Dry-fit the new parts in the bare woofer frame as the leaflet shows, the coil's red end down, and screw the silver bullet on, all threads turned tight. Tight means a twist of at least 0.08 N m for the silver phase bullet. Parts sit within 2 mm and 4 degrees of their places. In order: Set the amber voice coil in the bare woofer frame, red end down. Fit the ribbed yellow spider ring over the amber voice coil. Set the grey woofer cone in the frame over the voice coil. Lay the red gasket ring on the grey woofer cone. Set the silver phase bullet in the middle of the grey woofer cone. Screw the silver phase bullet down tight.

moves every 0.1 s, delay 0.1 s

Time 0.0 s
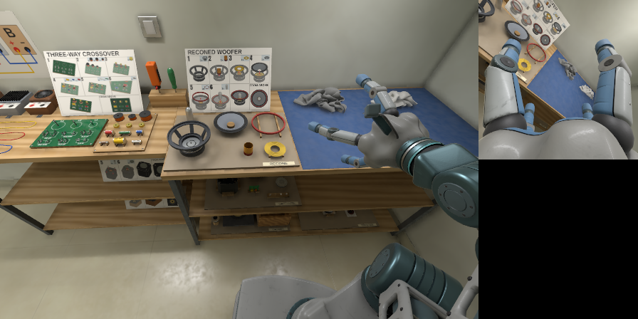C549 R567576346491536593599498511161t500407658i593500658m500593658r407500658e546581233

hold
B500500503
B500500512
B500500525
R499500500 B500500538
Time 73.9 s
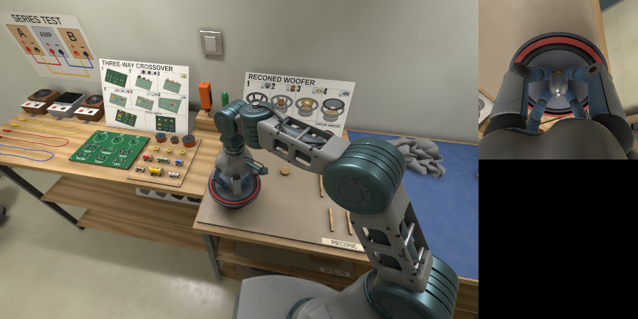C549 R498642351500600500406500465041t500470657i530500658m500530658r470500657e551568303

R500500500501442500500
R501499499500442500500
R500500500500442500500
R500500500500442500500e499500501
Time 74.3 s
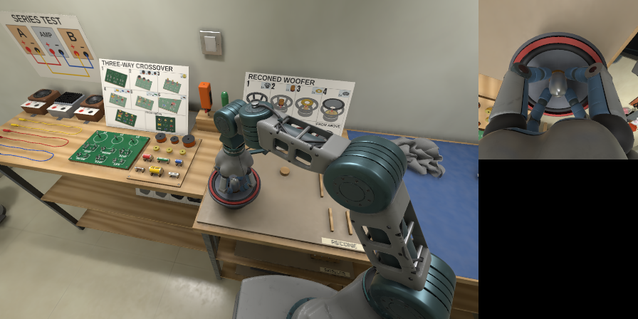C549 R498642351500600500467499406041t500470657i530500658m500530658r470500657e551567304

R500499500501446500500
R500500500501466500500
R500500500500487500500
hold
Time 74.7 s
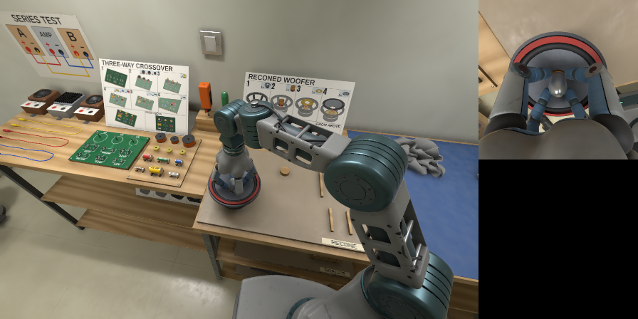C549 R498642351500600500529500404041t500470657i530500658m500530658r470500657e551567304

hold
Rt500504500i495500500m500495500r505500500
hold
R500500500500501500500t500504500i495500500m500495500
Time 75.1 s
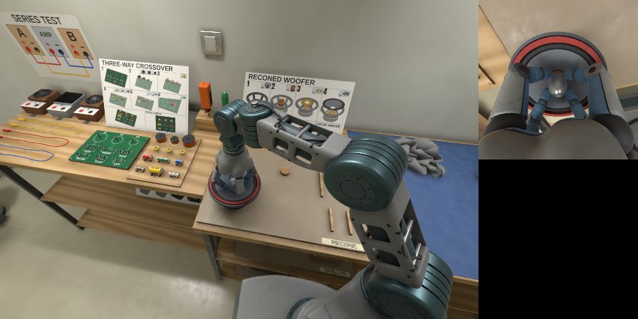C549 R498642351500600500529500404035t500473657i527500658m500527658r473500657e551567304

R500500500500505500500t500501500i498500499m500497499r502500499
R500500500500524500500t500504498i493500497m500493497r507500497
R500500500500545500500t500507497i489500495m500489495r512500495
R500500500500555500500t500505498i492500496m500491496r509500496e499504499
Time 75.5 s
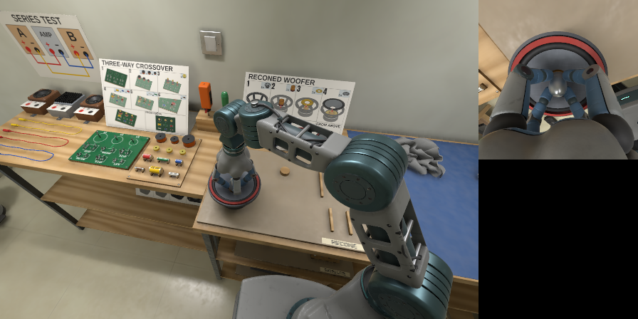C549 R498642351500600500494500400029t500476656i523500656m500524657r475500657e551567304

R500500500500557500500t500505498i491500496m500490496r510500496
R500499500500557500500t500506498i489500496m500488495r511500495
R500500501500557500500t500507497i488500495m500487494r513500494
R500500501500557500500t500508496i486500493m500486493r515500493e499505499
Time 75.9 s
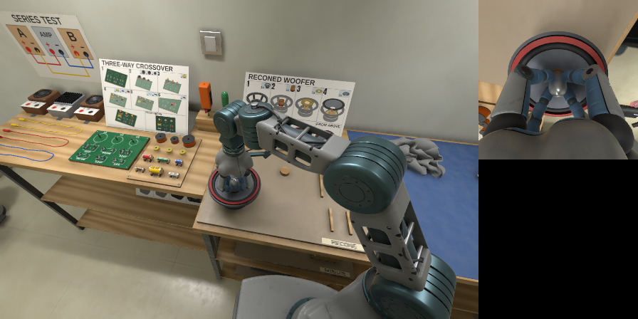C549 R498642351500600500421500439028t500476656i523500656m500524657r476500656e551568303

R501499501500557500500
R501499501500557500500t500507497
R501499501500557500500i487500494
R501499501500557500500
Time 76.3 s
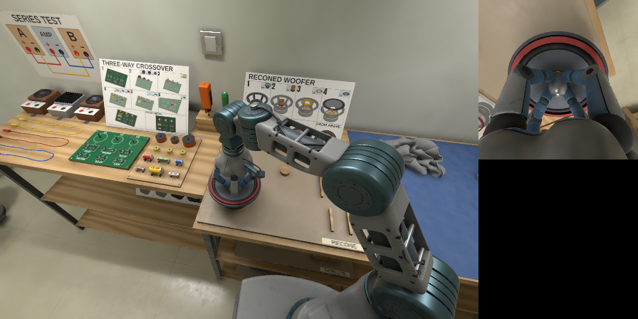C549 R498642351500600500402500519028t500476656i523500656m500523656r476500656e551569303

R501499501500557500500e500505499
R501499500500557501500
R501499500500558501500
R501499500500557500500
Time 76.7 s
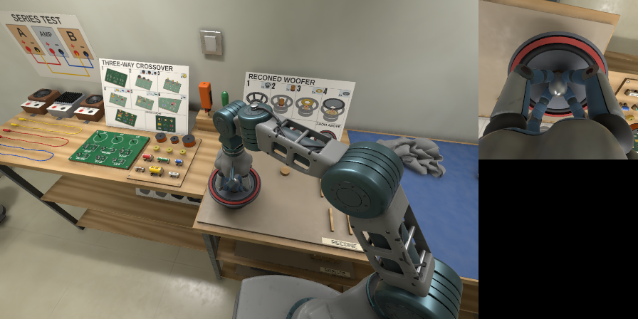C549 R498642351500600500450500587028t500476656i523500656m500523656r476500656e551570302

R501499500500557500500e499504499
R501499500500557500500
R501499500500557500500
R501499500500557501500
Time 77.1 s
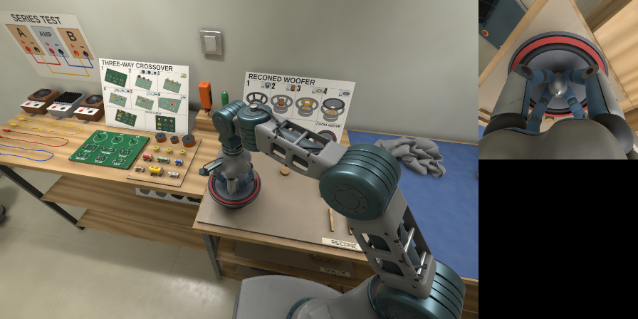C549 R498642351501600500533500594028t500476656i523500656m500523656r476500656e550571302

R501499500500557501500
R501499500500557500500e499504499
R501499500500556500500
R501499499500548500500
